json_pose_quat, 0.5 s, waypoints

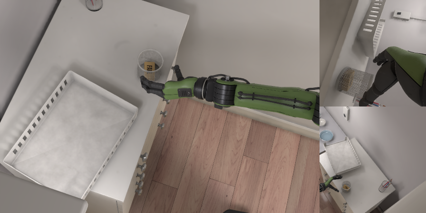R 511 -476 97, 60 -67 -44, 75 66 1, 96, tips 15 -12 123, 21 106 124, 4 106 125, -13 107 122. Camera 493 101 1285, 0 -37 -93, -98 -18 7
{"arm": {"position": [0.511, -0.476, 0.097], "rotation": [0.484, 0.354, 0.771, -0.214], "gripper": 0.096, "thumb": [0.015, -0.012, 0.123], "index": [0.021, 0.106, 0.124], "middle": [0.004, 0.106, 0.125], "ring": [-0.013, 0.107, 0.122]}}

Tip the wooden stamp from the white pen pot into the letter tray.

{"arm": {"position": [0.515, -0.479, 0.091], "rotation": [0.489, 0.352, 0.768, -0.219]}}
